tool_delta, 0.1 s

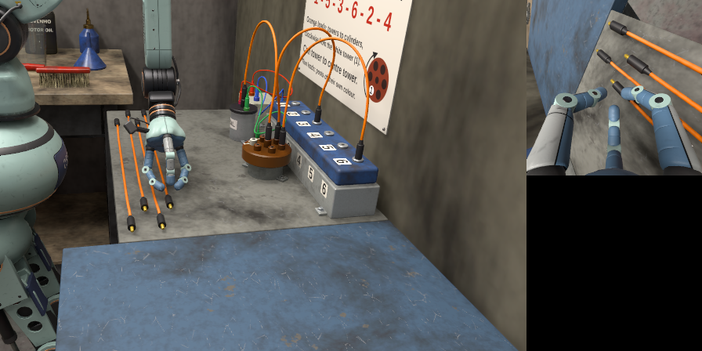R -162 509 1017, 22 69 -69, -20 73 66, 25, tips 0 -21 147, 17 10 146, -18 10 147. Base. Camera 552, 4 42 91, 100 -8 0

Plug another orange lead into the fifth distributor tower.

R500502503500500500501t500500500i500500500m500500500
